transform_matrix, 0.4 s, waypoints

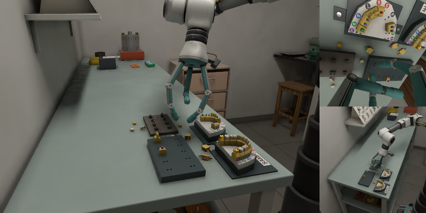R 458 -24 66, 25 34 -91, 16 91 39, 49, tips 0 53 154, 17 10 200, -17 10 200. Base. Camera 606 518 311, -15 -92 -36, -99 16 -1
matrix: -0.956 0.164 0.245 0.458 0.244 0.907 0.344 -0.024 -0.166 0.389 -0.906 0.066; gripper: 0.049; thumb: 0.000 0.053 0.154; index: 0.017 0.010 0.200; middle: -0.017 0.010 0.200
base: 0.000 0.000 0.000

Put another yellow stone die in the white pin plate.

matrix: -0.914 0.306 0.266 0.439 0.405 0.693 0.596 -0.035 -0.002 0.653 -0.758 0.032; thumb: 0.000 0.054 0.154
